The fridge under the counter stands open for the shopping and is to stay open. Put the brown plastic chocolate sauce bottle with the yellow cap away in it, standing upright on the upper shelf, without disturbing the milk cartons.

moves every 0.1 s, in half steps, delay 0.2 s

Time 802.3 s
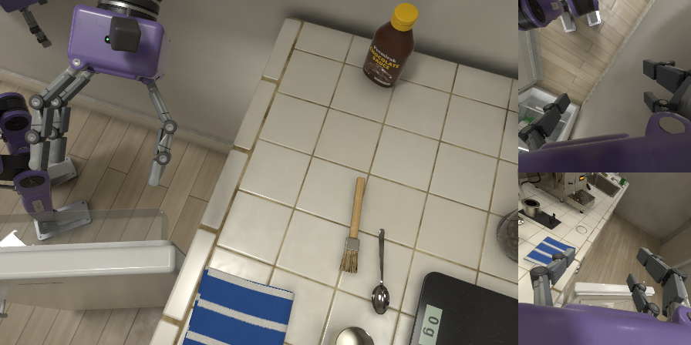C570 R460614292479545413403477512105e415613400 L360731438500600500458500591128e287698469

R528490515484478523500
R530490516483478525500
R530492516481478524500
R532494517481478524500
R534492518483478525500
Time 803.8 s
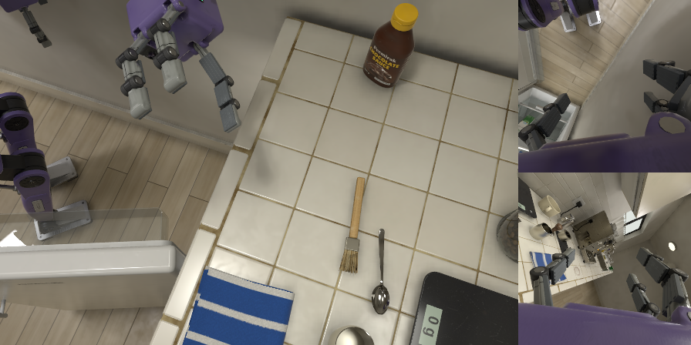C570 R488609308527496404444418487105e402632410 L360730438500600500458500591128e287698469

R536498522480478521500
R536498522480478521500
R536498522478478522500e493518500
R534496521479480520500e495518497
R531494519481482516500e497510498
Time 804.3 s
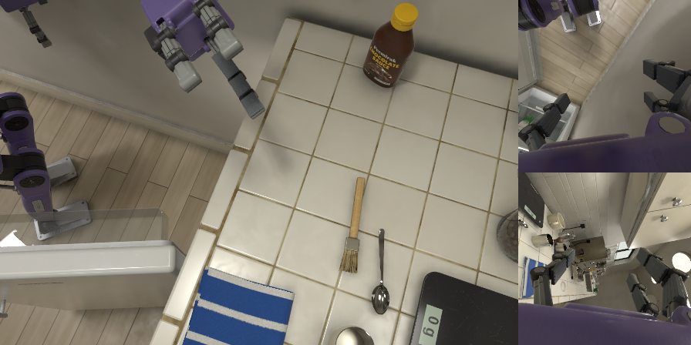C570 R498609314547486413464407495105e399635412 L360730438500600500458500591128e287698469

R525490513483484513500e496502502
R518494509485486510500
R510494506490492505500
R503498502496496502500
hold
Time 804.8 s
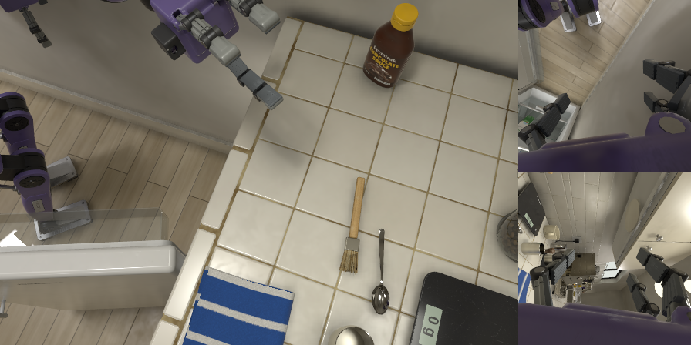C570 R505607318562480424477403507105e399638411 L360731438500600500458500591128e287698469

hold
hold
R501506498 L500506500
R503518499e502514501 L498516499e498516499
R502534501e504530505 L497532498e499534497
R502548501e504544505 L498544499499500502500e499544497
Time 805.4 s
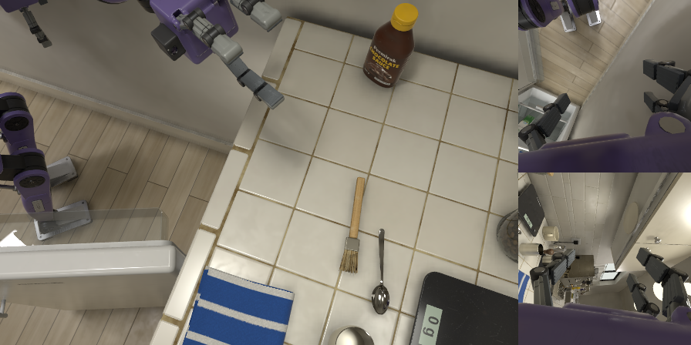C570 R505607318563479425477403508105e399638411 L360731438500600500458500591128e287698469

R500550500500500500500e502550504 L500550500e497542498
R500548500e502548504 L500548500e497540498
R500546500e502546504 L499546502e497540498
R500540500e504542505 L502542501e498540496
R500538500e504538505 L500538500e498540496
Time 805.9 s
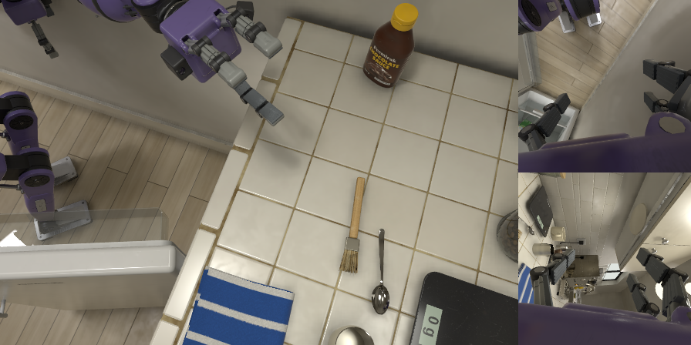C570 R506620318563480425478403508105e399650412 L359743438499600499458500591128e286708468

R500538500e504538505 L500538500e498540496
R500542500e504540505 L500540500e498540496
R503548502499500502500e505544503 L502540501e499540497
R507552504498500503500e503546502 L502538501501500498500e499540497
R505546503e505542503 L502530501e504542498
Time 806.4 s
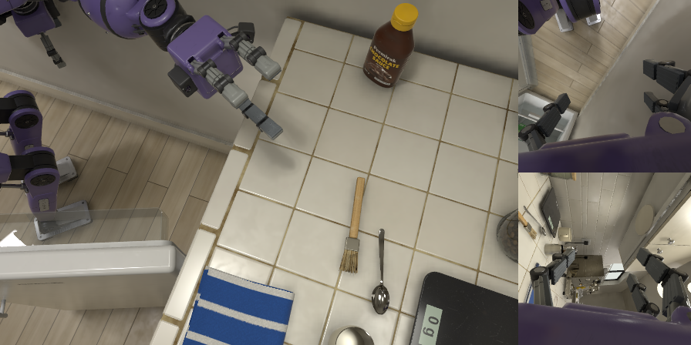C570 R506631318563480425478403508105e400661414 L359754438499600499458500591128e285719467

R504528500499500502500e506526506 L502518501e505534499
Re503508502 Le504514500
R500498500 L501500498
hold
hold
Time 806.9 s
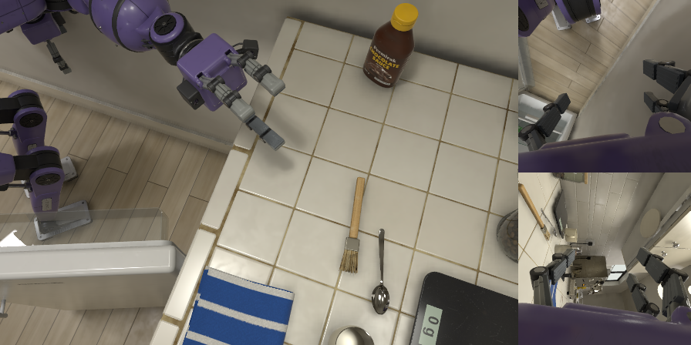C570 R507640319563480425480402509105e402669414 L360761438500600500458500591128e286728467

hold
R504498505492494505500 L500500500
R509496508483488509500
R513494510478484510500
R514494511474482512500
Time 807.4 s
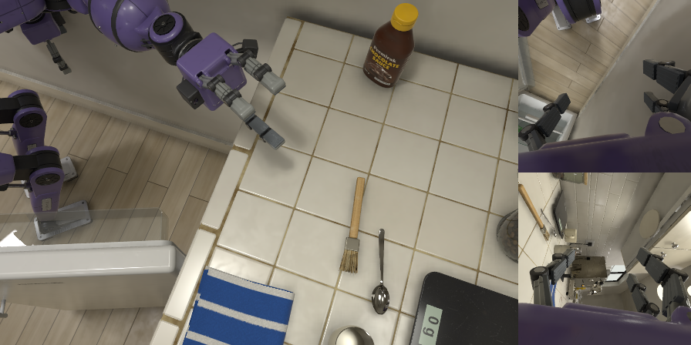C570 R507640319565479427481402511105e401669414 L360760438500600500458500591128e286728467

R514494511472480511500
R517494515472478511500
R517496515471478513500
R517496515471478513500
R517496515471478513500e515528472
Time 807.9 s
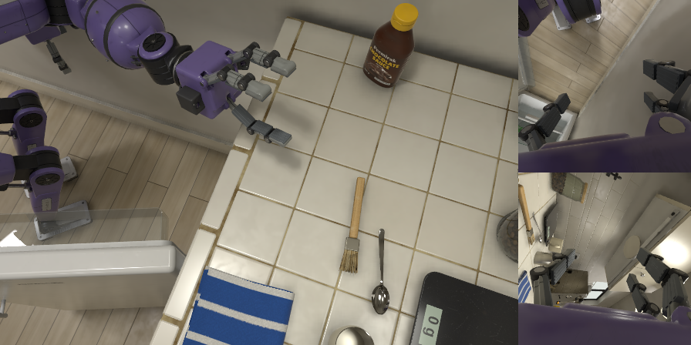C570 R511638323579472445488406531105e402677411 L360760438500600500458500591128e286728467

R517498515472478511500e517526468
R517500515472478511500
R520500514472478511500
R518502516472478511500
R518504516472476511500
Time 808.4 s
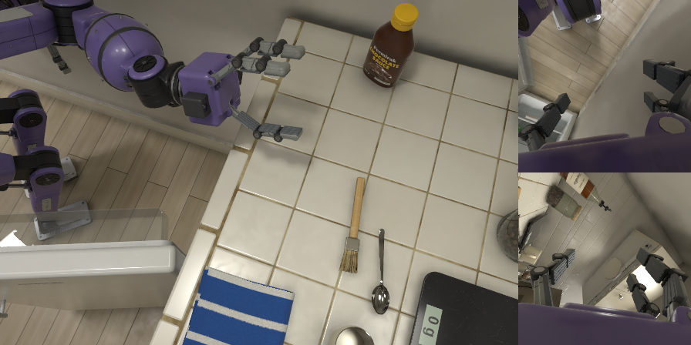C570 R516637327591470470490416553105e405685403 L360760438500600500458500591128e286728467

R517506518470476510500
R520508517470478510500
R520508517472478511500
R518508516472476511500e527510444
R518510516472476511500
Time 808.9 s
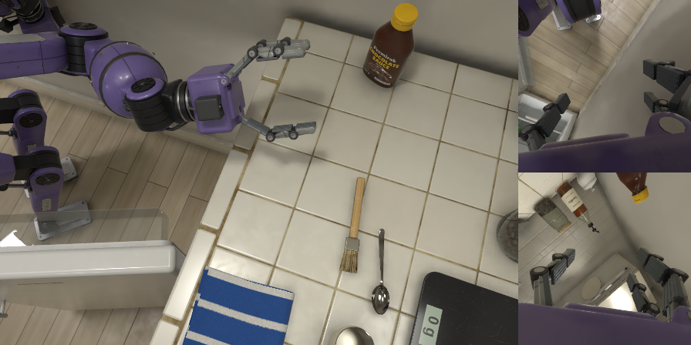C570 R521639331597476498485432572105e411693389 L360760438500600500458500591128e286728467

R520512517470476510500
R521516520470478510500
R519516519472478511500
R519516519472476511500
R520518517472476508500
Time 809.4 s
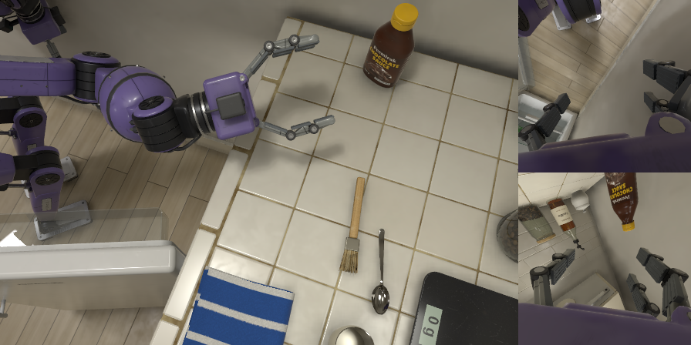C570 R526642336597489523475452584105e418695373 L360760438500600500458500591128e286728467

R522520518472478508500
R521522520470478510500e522482452
R521526520470478510500
R521526520472478508500
R522528518472478508500
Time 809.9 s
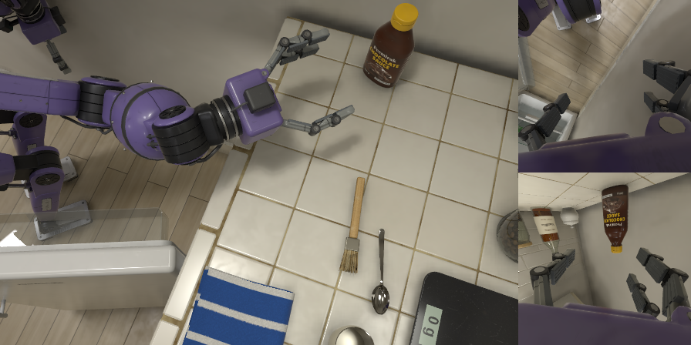C570 R532647342590507544460472587105e424693357 L360760438500600500458500591128e286728467

R522530518470478510500
R521530520472480508500
R519528519475482506500
R515522514480486506500
R511516509485490505500
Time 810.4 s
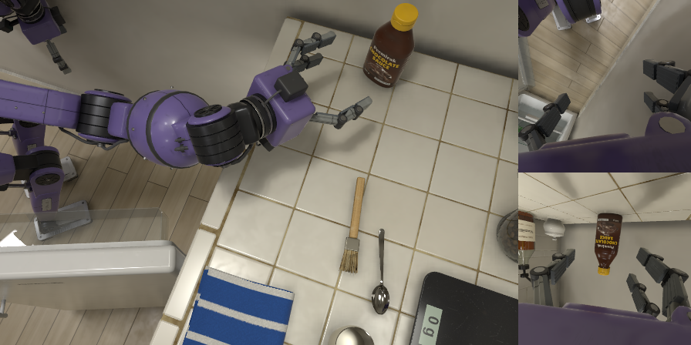C570 R538655347578528556444492582105e429686345 L360760438500600500458500591128e286728467

R507508504
R502502501
R500500500500500500500
hold
R503502502
R518508513
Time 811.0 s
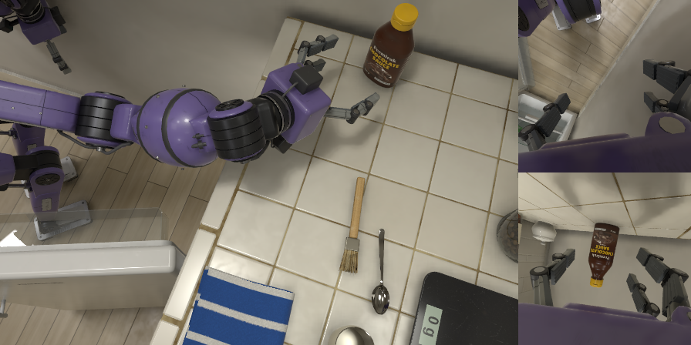C570 R541659349572537558437499578105e431682342 L360760438500600500458500591128e286728467

R534514525
R545520534
R550522537e513470517
R548518536
R545512534
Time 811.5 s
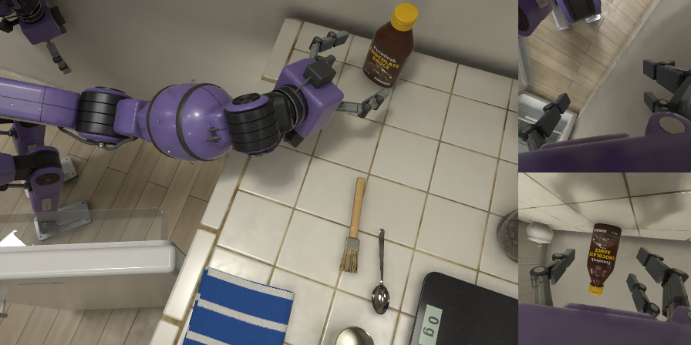C570 R547662354572537558437499578105e433678343 L360760438500600500458500591128e286728467

R541506532
R540502531
R535502528
R529502522
R516500512
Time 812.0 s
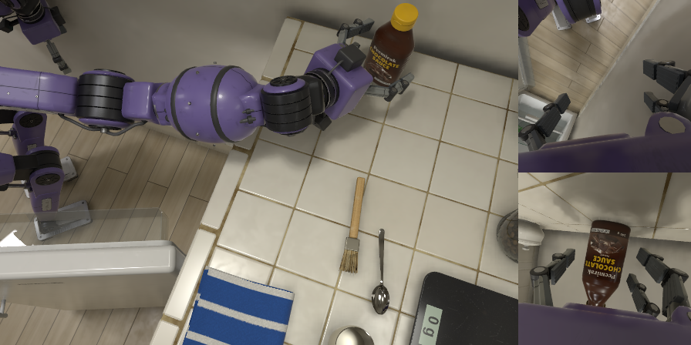C570 R559665363572537559437499578105e436667345 L360760438500600500458500591128e286728467

hold
hold
R500500500500500500460
R500500500500500500460
R500500500500500500460
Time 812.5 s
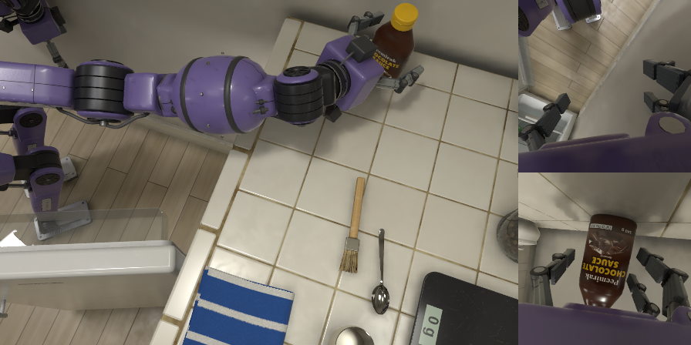C570 R563665366572537558437499578105e438662345 L360760438500600500458500591128e286728467

hold
R500500500500500500460
R500500500500500500460
R500500500500500500490
R500500500498500499490
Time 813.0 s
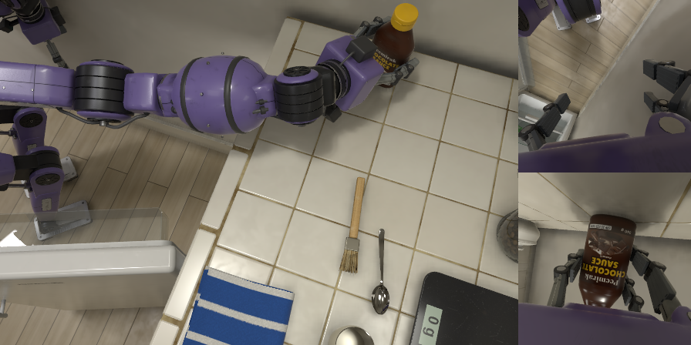C570 R563665367572537558437499578070e438662345 L360760438500600500458500591128e286728467

R500498500498500499490
R501486498
R498470496
R485458486
R471456478
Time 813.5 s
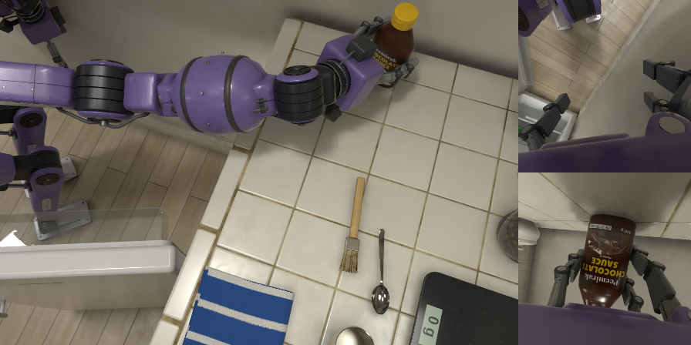C570 R563665367572538558437500578070e438661345 L360761438500600500458500591128e286728467

R465470472
R467484473
R477494484
R491496495
hold
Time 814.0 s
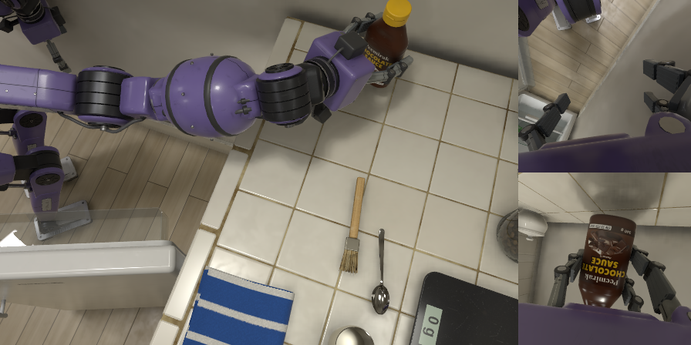C570 R556656361572538558438500578070e437667345 L360760438500600500458500591128e286728467

hold
hold
hold
R500496500
hold
R498496499
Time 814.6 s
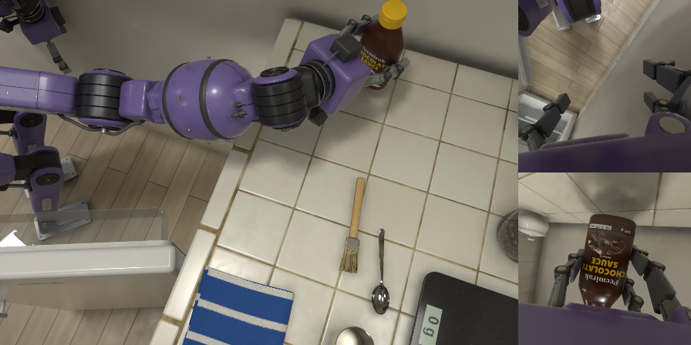C570 R555656360572537558437500578070e436667344 L360760438500600500458500591128e286728467

hold
hold
hold
R471498501500508500500e487540525
R440498503500516500500
R416500508500522500500
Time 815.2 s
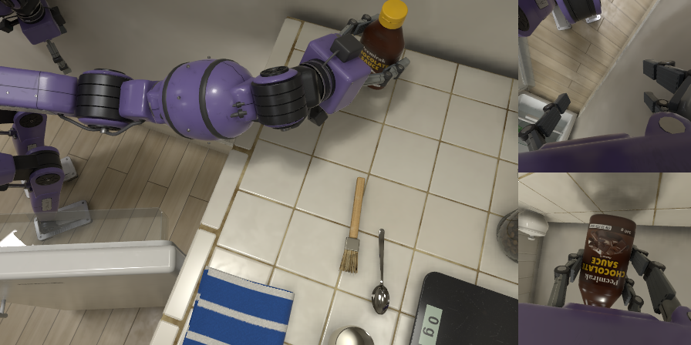C570 R555656360572537558437500578070e436667344 L360761438500600500458500591128e286728467

R405498506502524501500
R398498506502526501500e449584549
R395498507500526500500e448572551
R396500510499528502500
R395500507499528502500
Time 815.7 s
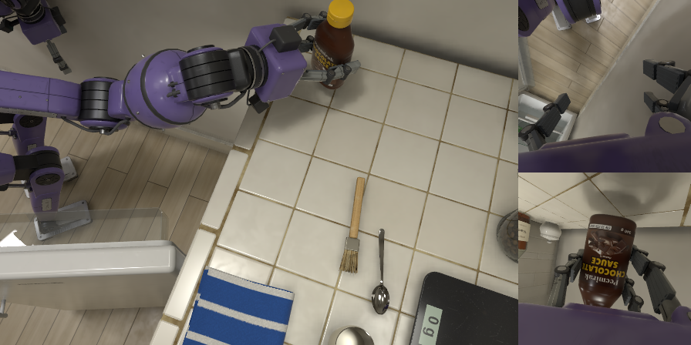C570 R533656361583537542455500589070e425691356 L360761438500600500458500591128e286728467

R396500505499528502500
R396500505500528500500e449540542
R396504502500528500500e446538542
R398512499501528503500e443540536
R407532488501530503500e431546526
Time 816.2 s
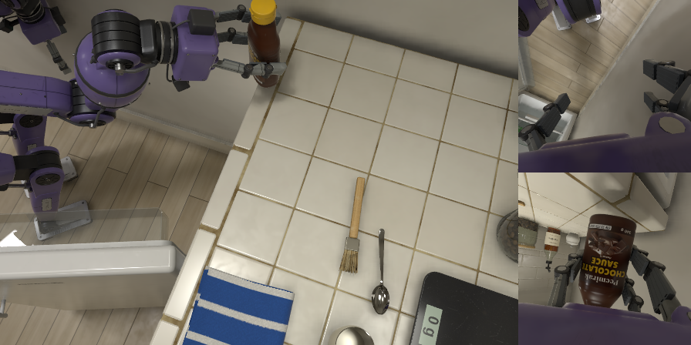C570 R505656362591537518480500598070e410706368 L360760438500600500458500591128e286728467

R419552475500532500500e418554516
R440572464500530500500
R460584455499526502500
R473590451499524502500
R479592450500522500500
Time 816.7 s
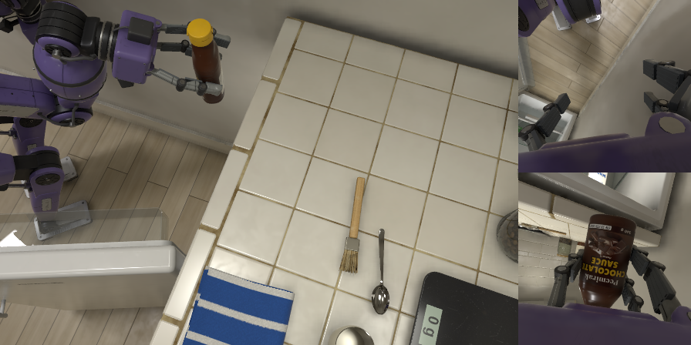C570 R482667357593537493508500600070e390720373 L360761438500600500458500591128e286728467

R481592451500520500500
R482590452500520500500
R482590449500522500500
R482592449499522502500
R481590451499520502500
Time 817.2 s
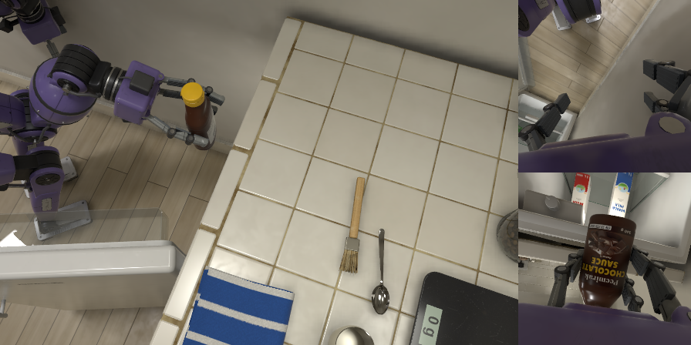C570 R476692344589537474528499596070e365731369 L360760438500600500458500591128e286728467

R482590452500520500500e440508483
R483584455500520500500e452510471
R484576460500516500500
R486560468501512503500
R490542478501510503500e485502491
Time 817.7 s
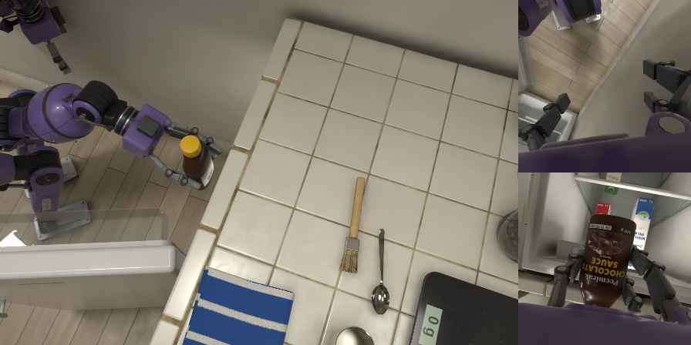C570 R471716330582537457547500588070e347734365 L360760438500600500458500591128e286728467

R494522487500506500500e492502486
Re497502493
hold
hold
R511522504
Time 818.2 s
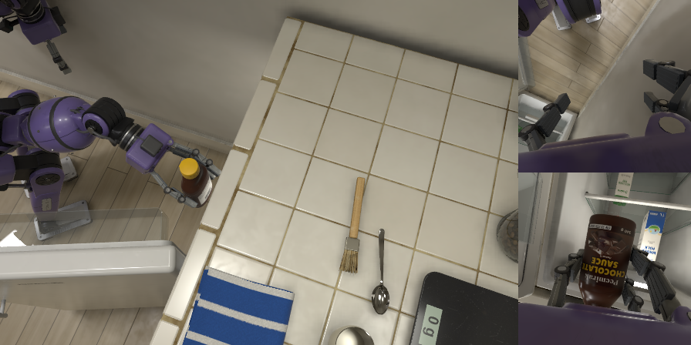C570 R469727325579537451553500585070e343735363 L360761438500600500458500591128e286728467

R524550510
R536572515
R541580518
R546584514
R552582510
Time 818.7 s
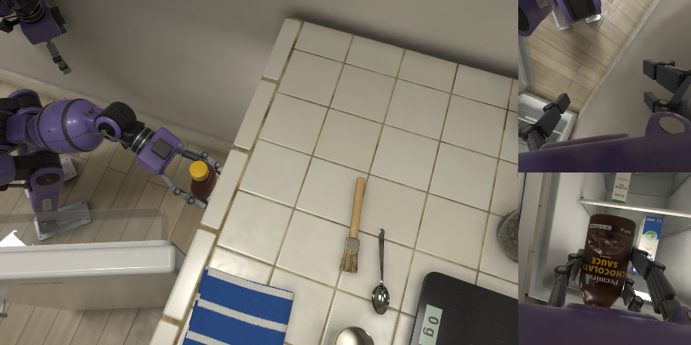C570 R474736327578537451553500585070e344735364 L360760438500600500458500591128e286728467

R560568497
R566550484
R570530470
R570516461
R573504457
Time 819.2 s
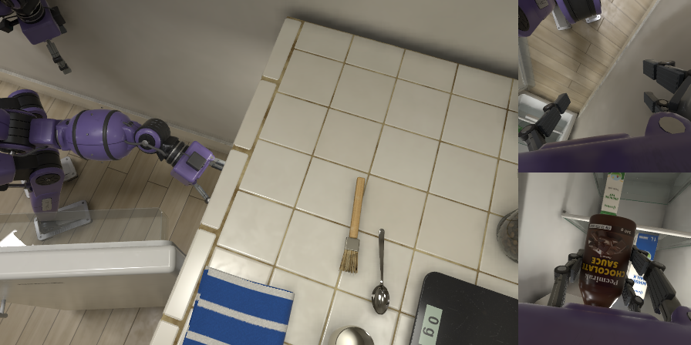C570 R490756327579537450553500584070e357734363 L360760438500600500458500591128e286728467

R570500454
R570500454
R572500455
R572500455
R569500455
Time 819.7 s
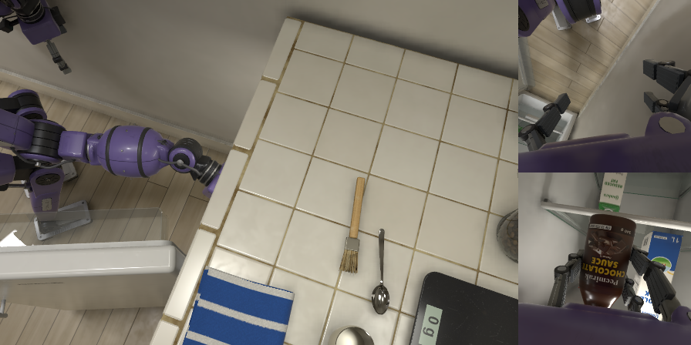C570 R509759315578537450553500585070e377731354 L360760438500600500458500591128e286728467

R559502461
R546502470
R530508481
R519512488
R508518495
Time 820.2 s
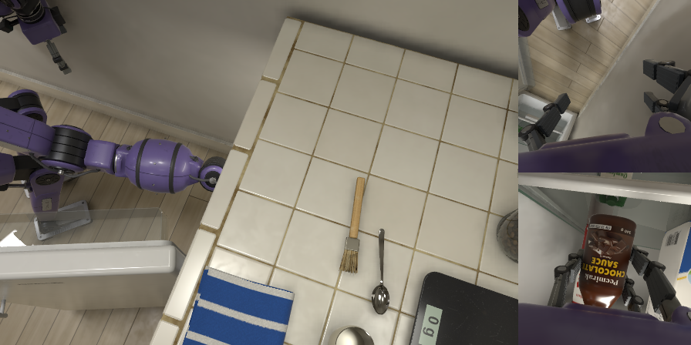C570 R526761305578537451553500585070e395723346 L360760438500600500458500591128e286728467

R503516499
R499512502
R500504500
hold
hold
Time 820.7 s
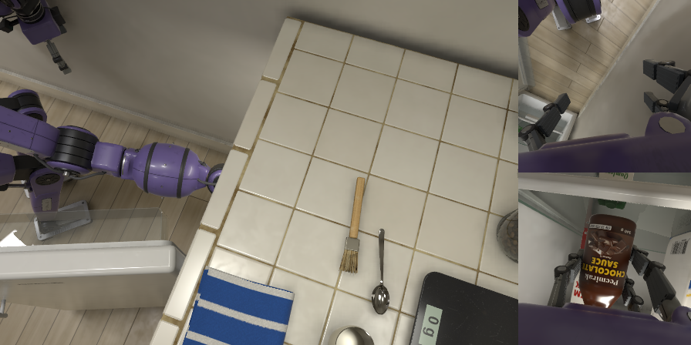C570 R529764303579537451553499585070e399720344 L360760438500600500458500591128e286728467

R500506500499500502529
hold
hold
hold
hold
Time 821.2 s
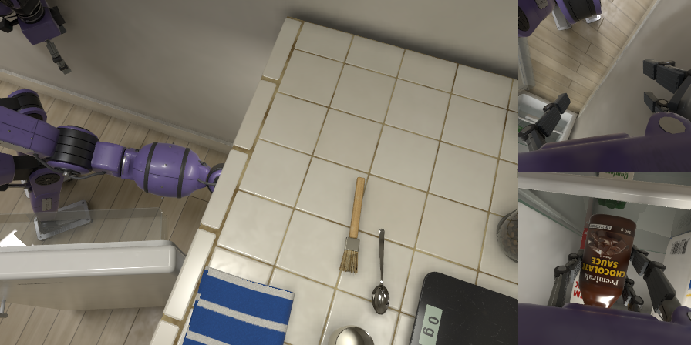C570 R529765303579538451553500585072e399720344 L360760438500600500458500591128e286728467

hold
R497498501
R485496510
R470494519
R455492529
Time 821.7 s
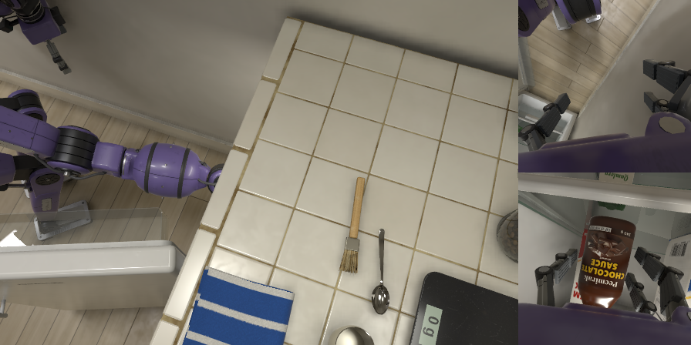C570 R529765303578538451553500585099e399720344 L360760438500600500458500591128e286728467

R444488534
R436490541
R432490543
R425492546
R423492549
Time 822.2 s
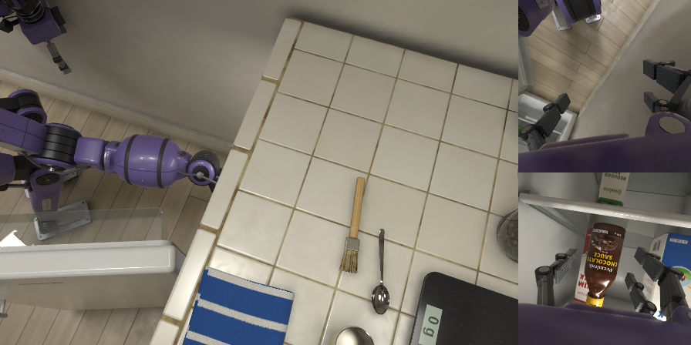C570 R516762311578538451553500585099e384728350 L360760438500600500458500591128e286728467

R420494552
R421494550
R423494549
R428494545e428500534
R440496538e439498528
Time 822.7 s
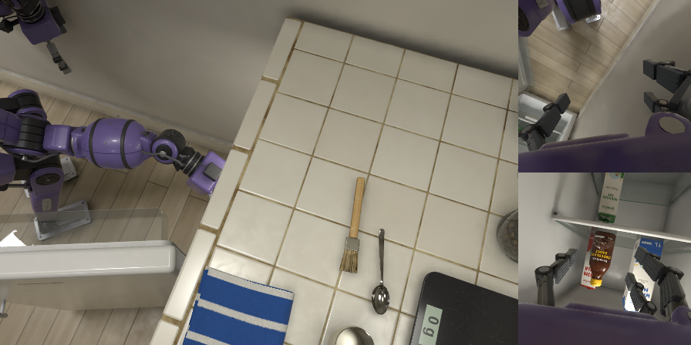C570 R494760325578538451553500585099e362734361 L360761438500600500458500591128e286728467

R455498529e455496524
R475500518e475496515
Re492498505
R500500500
hold
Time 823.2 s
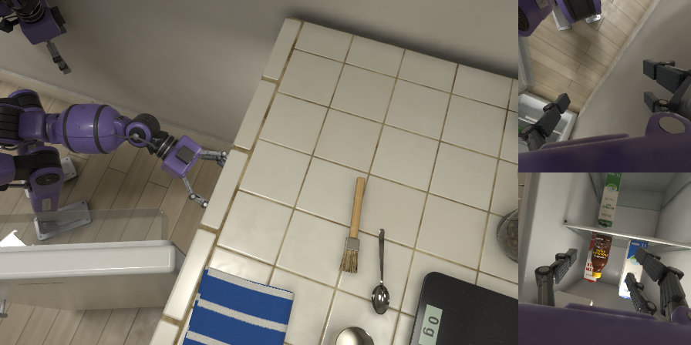C570 R480759334578538451553500585099e347733367 L360760438500600500458500591128e286728467

hold
hold
hold
R500502500
hold
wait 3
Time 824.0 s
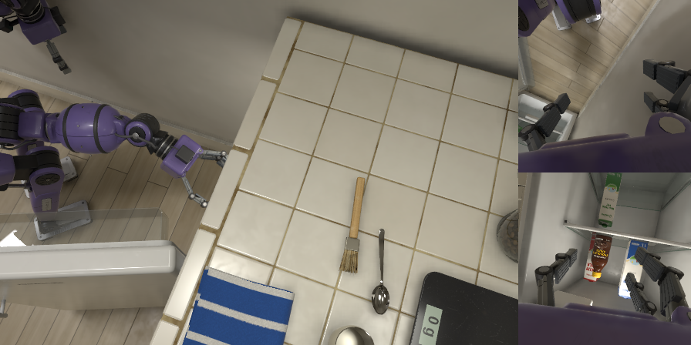C570 R480760334578538451553500585099e347733367 L360760438500600500458500591128e286728467

hold
hold
hold
hold
hold
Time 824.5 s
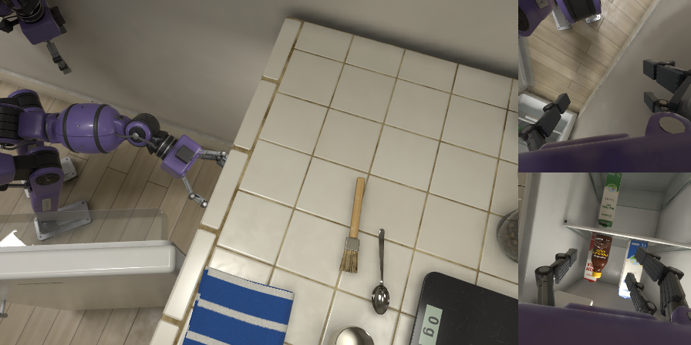C570 R480760334578538451553500585099e347733367 L360760438500600500458500591128e286728467

hold
hold
hold
hold
hold
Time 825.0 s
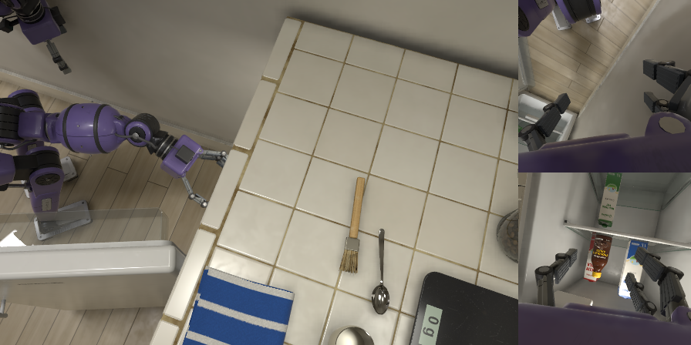C570 R480760334578538451553500585099e347733367 L360760438500600500458500591128e286728467

done
